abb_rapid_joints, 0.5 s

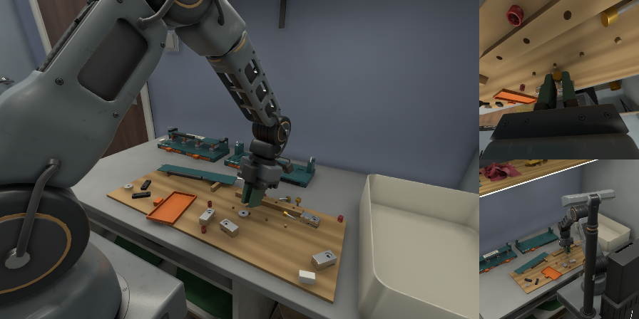R joints 16 33 106 1 59 2, 435 -106 57, -30 11 -95, -33 -94 0, 14. Torso joints 439. Base. Camera 11 -287 377, 81 42 -41, 46 -89 1
MoveAbsJ [16.3,33.1,105.9,1.2,59.5,2.2], vmax, fine, tool0;
g_MoveTo 13.5;
Set_torso [438.5];
Set_base [0.0,0.0,0.0];

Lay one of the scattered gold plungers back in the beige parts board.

MoveAbsJ [26.3,19.7,129.0,0.4,36.9,1.2], vmax, fine, tool0;
g_MoveTo 9.3;
